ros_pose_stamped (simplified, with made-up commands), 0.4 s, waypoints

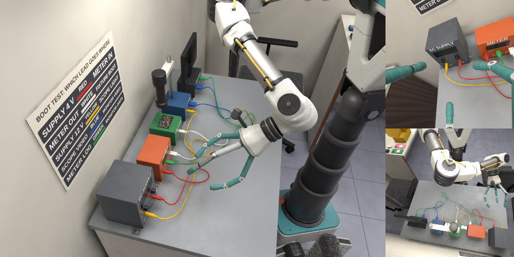R 523 132 989, 78 -2 -62, -56 -44 -70, 98, tips 0 -56 199, 48 28 199, -48 28 199. Base. Camera 625 592 1635, -12 -69 -71, -99 16 0
pose: {position: {x: 0.5230, y: 0.1318, z: 0.9893}, orientation: {x: -0.763, y: 0.479, z: -0.373, w: 0.222}}
gripper: {position: 0.0982}
thumb: {thumb_x: 0.0000, thumb_y: -0.0559, thumb_z: 0.1993}
index: {index_x: 0.0478, index_y: 0.0276, index_z: 0.1994}
middle: {middle_x: -0.0481, middle_y: 0.0276, middle_z: 0.1994}
base: {forward: 0.0000, left: 0.0000, turn_left: 0.000}

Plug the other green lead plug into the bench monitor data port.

finished: true
